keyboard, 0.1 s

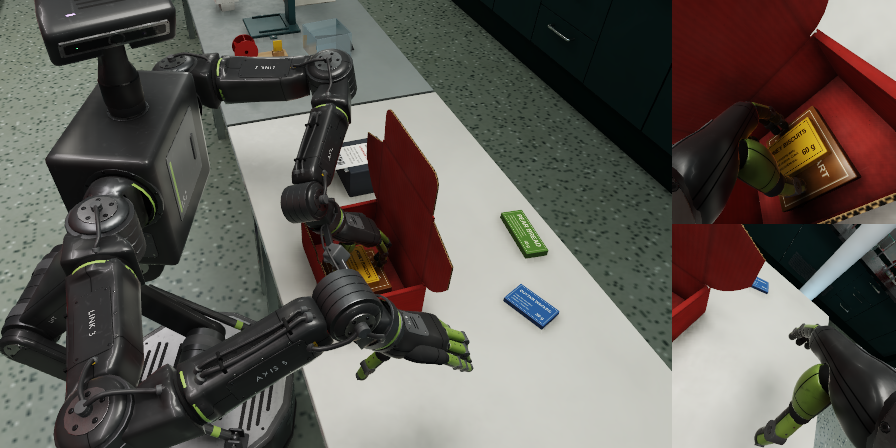R 111 702 436, 0 100 1, 95 0 30, 96, tips 15 -24 116, 21 118 117, 4 118 118, -13 119 114, -29 115 95. L 51 825 738, -3 99 10, -95 1 -30, 73, tips 15 -3 125, 24 -90 126, 6 -90 125, -10 -41 60, -22 -40 54. Base. Camera 866, 1 70 72, 100 -1 0

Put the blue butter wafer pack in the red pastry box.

L> r11
